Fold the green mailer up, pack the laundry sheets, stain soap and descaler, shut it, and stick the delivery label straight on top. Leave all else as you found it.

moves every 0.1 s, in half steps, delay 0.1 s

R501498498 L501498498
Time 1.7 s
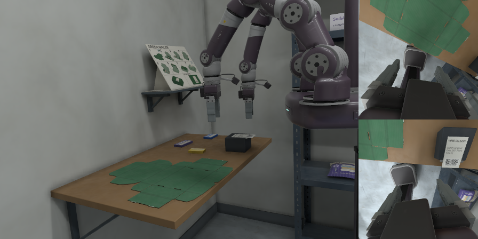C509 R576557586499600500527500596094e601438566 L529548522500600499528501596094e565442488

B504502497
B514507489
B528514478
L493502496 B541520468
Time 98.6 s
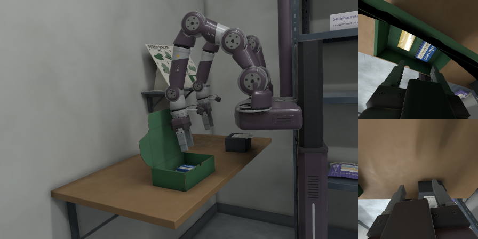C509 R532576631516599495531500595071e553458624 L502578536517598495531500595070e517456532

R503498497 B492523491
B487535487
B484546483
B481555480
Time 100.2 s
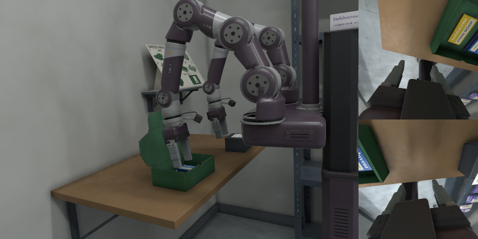C509 R542576577515599492546500589071e561458566 L497578487516598492546500589070e511456481

R455462489498454512500 L465468518509546503500
R444454485497444514500 L457460521511558504500
R442456489496442513500 L458460526514558503500
R443456494495442515500 L458460532514556503500
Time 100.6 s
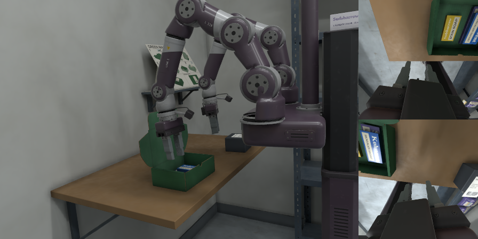C509 R533569574510599495516503599040e562455562 L490572490512599494571496570040e513454480

R445458494495444515500 L458460532511556504500
R444456492495444515500 L458460530511558504500
R446458490496442513500 L459462528513558504500
R445460494495442515500 L457462528513556504500
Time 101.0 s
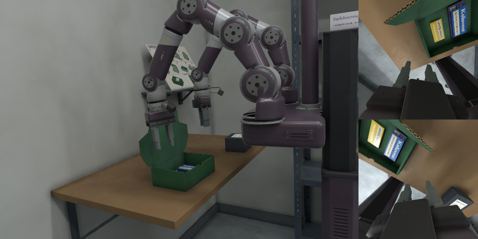C509 R521560573502600494474506596040e563452559 L480564497509600499593492535040e514452480

R442464502495444515500 L457462528513556504500
R443470513495444515500 L458466530511558504500
R442474521497442516500 L455468533513558504500
R442480527497444516500 L454476535513556504500
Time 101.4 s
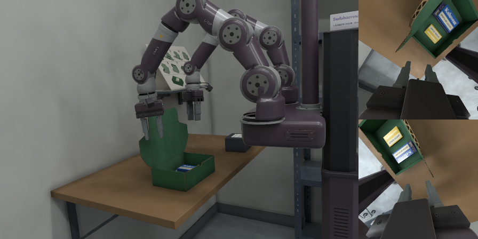C509 R509553574496599490437505577040e561452560 L471556503507600505600493494040e514451479

R446484530497446514500 L454478537513556504500
R465492522497466509500 L454482537513558504500
L456484536511554504500
R503498499499498502500 L472490520508534503500
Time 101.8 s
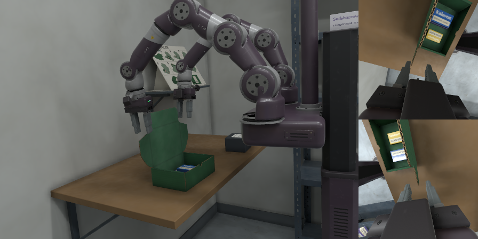C509 R500551578492599487417501555040e556455563 L462553510508599511591497459040e509455481

hold
hold
hold
hold
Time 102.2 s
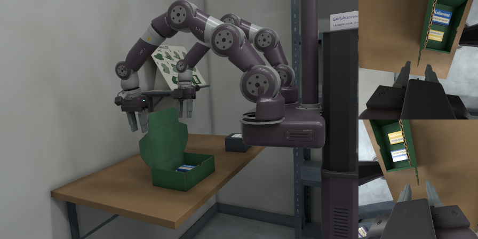C509 R500551578491599486416500554040e557455564 L458552512509599513584499446040e506457482

L502500501
hold
L504500501
hold
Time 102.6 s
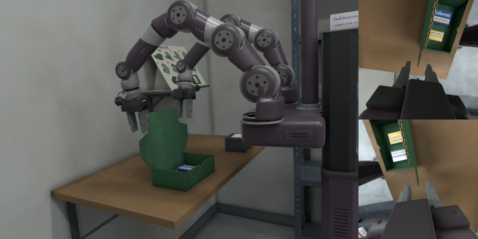C509 R500551578491599486416500554040e557455564 L458552513509599513584499446040e506457482

hold
L503498499
hold
R503512499 L503510499
R501534496502500501500 L503532497
R502552494 L501552496501500503500
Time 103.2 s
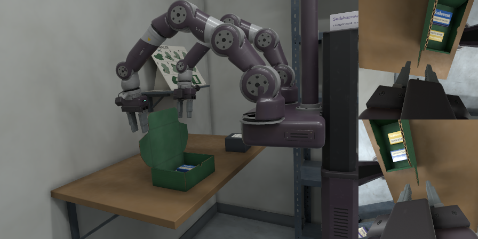C509 R500551578491599486416500554040e556456564 L458553513509599513584499446040e506458482

R503556492 L499558496
R504546493500500500460 L501546496502500501460
R503520497502500501500 L503520497
hold
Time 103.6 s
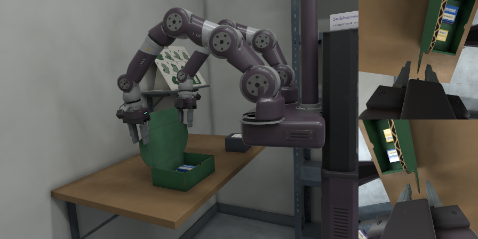C509 R500562577492599487416500554026e552460565 L458564512509599513584500446036e503462483

L504496499499500502500
R505498497500508500500 L504498499499494502500
R508498494500520500500 L508498496499480502500
R510498491500530500500 L513498494499470502500
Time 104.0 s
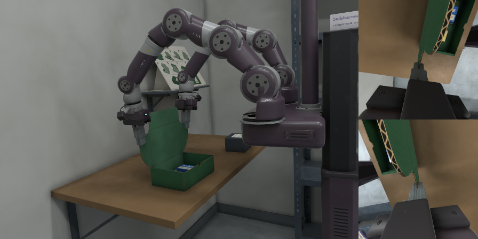C509 R500563577491599488417499556002e553460564 L459564512508599514585500447002e503462483

R512498489501534498500 L515496492499466502500
R512496489501534498500 L515498494500466500500
R512498489501534498500 L516498497500466500500
R511498487499534497500 L516498497500466500500
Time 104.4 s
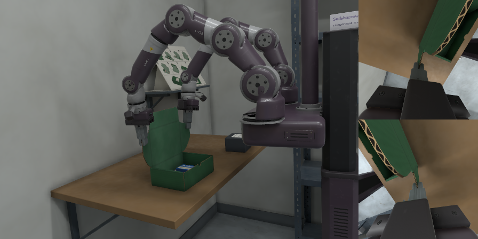C509 R502563575488599490432499573002e555458563 L461564511505599516595500467002e505460482

R511498487499534497500 L516496497500466500500
R509498486501534498500 L516498497500466500500
R509498486501534498500 L517498499500466500500
R507498485501532498500 L517498499500466500500
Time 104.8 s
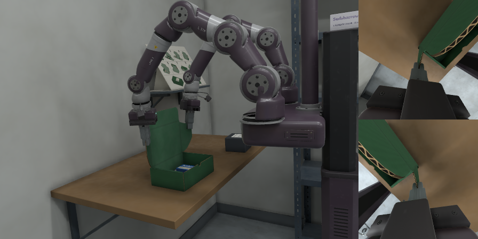C509 R504563573486599493452499588002e557457560 L464564510501599516600500492002e508457481

R507498485501532498500 L517498499500466500500
R507498485500534500500 L516498501500468500500
R506498483500534500500 L516496503500468500500
R503498484501534498500 L516498503500466500500
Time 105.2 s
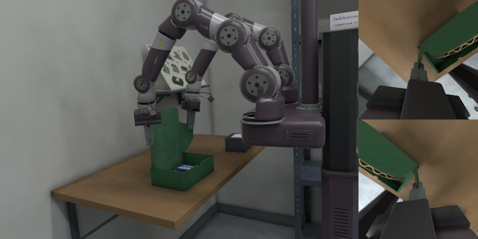C509 R505563570484599497474499597002e558455558 L467564510497599516599500516002e510455482

R503498484499532497500 L516498503500466500500
R503498484500532500500 L516498503500468500500
R501498484500532500500 L515498505502468501500
R501498484500534500500 L516498508502468501500
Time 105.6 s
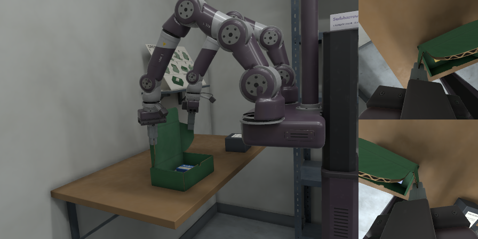C509 R505563567484599501498499600002e558454555 L470564511493599514592501539002e513454483

R499498485500534500500 L515498507500466500500
R499498485500532500500 L514498509503468499500
R497498484500532500500 L514498509503468499500
R496498486500532500500 L513498511500468500500
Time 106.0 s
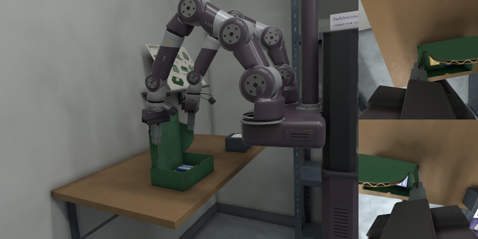C509 R505563564484599505523499597002e558454553 L472564513490599512579500561002e515453484

R496498486498532499500 L513496511500468500500
R496498486500532500500 L513498511503468499500
R494498485500532500500 L513498513502468501500
R494498485500532500500 L511498512502468501500
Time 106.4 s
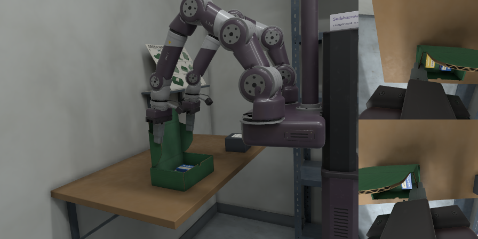C509 R504563562486599508546499589002e557454550 L474564515487599510562500578002e517452486

R494498487500532500500 L510498514502468501500
R492498487500532500500 L510498514503468499500
R491498489500532500500 L510498514503468499500
R491498489500532500500 L508498515502468501500
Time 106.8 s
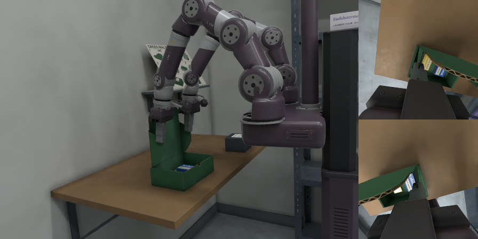C509 R502563559488599511566499575002e555455548 L476564517485599506542500591002e519452488

R491498489500532500500 L508498515500468500500
R498496493500512500520 L506494506500490500520
R509488503500474500500 L501488490502526501500
R521470513496448501519 L495470477503550497538
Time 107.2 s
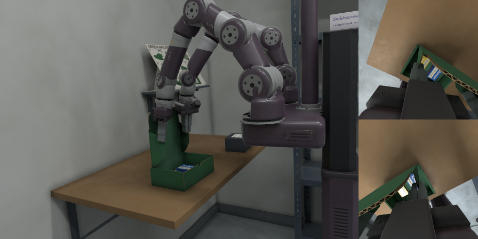C509 R500563557490599513579499561022e554457547 L477564519484599503524501597002e520453491

R525446521489446501500 L489446469504554493500
R522432529478460501540 L483428469510540482540
R517424537463480504540 L473420472519520468540
R499426535455492514524 L466424489532510467540
